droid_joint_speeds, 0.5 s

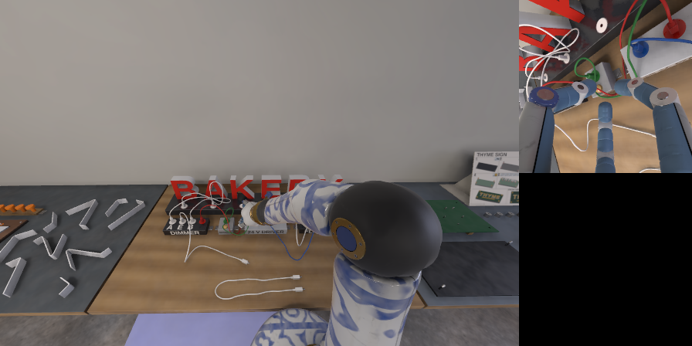R joints -6 9 15 130 124 3 51, 516 194 157, 60 32 -73, -65 -33 -68, 25, tips 0 -20 147, 18 10 147, -18 10 147. Torso joints 522. Base. Camera 28 149 716, 82 -2 -58, -2 -100 0

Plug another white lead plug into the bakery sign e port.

[-1.84, 0.08, -1.75, 0.02, 0.82, -0.04, -0.31, 0.82, 0.000, 0.000, 0.000, 0.000, 0.000, 0.000, 0.000, 0.000, 0.000, 0.000, 0.000, 0.000, 0.000]
